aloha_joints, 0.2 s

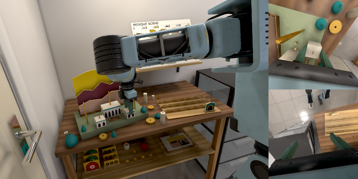R joints 100 38 -82 125 -86 97 -93, 341 -132 279, 0 0 -100, 0 100 0, 110. L joints 83 78 -100 101 -99 66 -54, 367 479 74, -1 0 -100, -98 -17 1, 44. Torso joints 506. Base. Camera -337 633 513, 88 -23 -41, -28 -96 -5
[1.456, 1.363, -1.738, 1.770, -1.731, 1.144, -0.949, 0.40, 1.744, 0.667, -1.432, 2.181, -1.500, 1.684, -1.623, 1.00, 0.506, 0.000, 0.000, 0.000]

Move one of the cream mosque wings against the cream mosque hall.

[1.456, 1.364, -1.738, 1.770, -1.731, 1.144, -0.949, 0.30, 1.744, 0.667, -1.432, 2.181, -1.500, 1.684, -1.623, 1.00, 0.506, 0.000, 0.000, 0.000]
